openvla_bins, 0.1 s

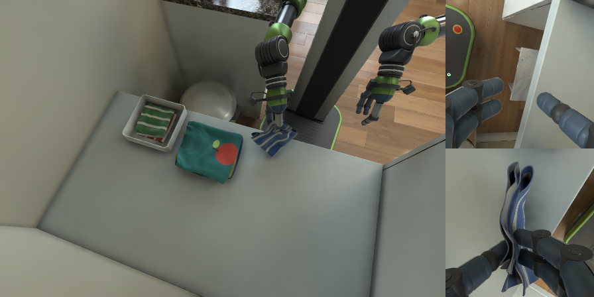R 173 -76 791, 10 66 74, -14 -73 67, 0, tips 0 -14 145, 12 2 146, -12 3 147. L 465 -108 772, 0 61 79, -21 77 -60, 33, tips 0 26 145, 12 -24 146, -12 -25 147. Base. Camera 831, -5 -37 -93

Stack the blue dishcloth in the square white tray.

127 126 122 133 125 125 1 128 128 128 128 128 128 128 128 128 128 128 128 128 128 128 66 128 128 128 128 128 128 128 128 128 128 128 128
